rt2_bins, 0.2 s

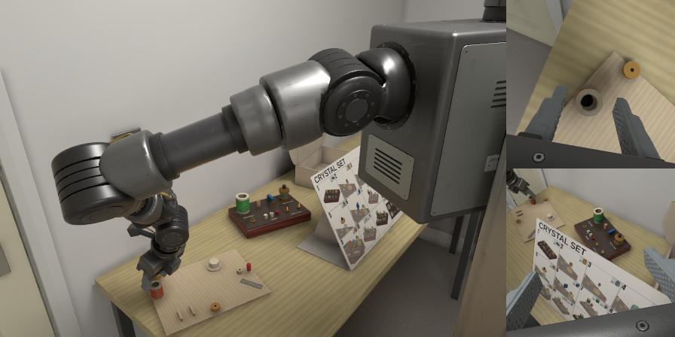R 493 -161 401, 25 80 -54, 97 -21 14, 110. L 372 576 67, 33 28 -90, 66 -75 0, 51. Base. Camera -420 532 709, 87 -25 -42, -29 -96 -3

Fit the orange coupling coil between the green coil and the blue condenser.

0 128 128 128 128 128 128 0 128 128 118 128 128 128 137 128 128 128
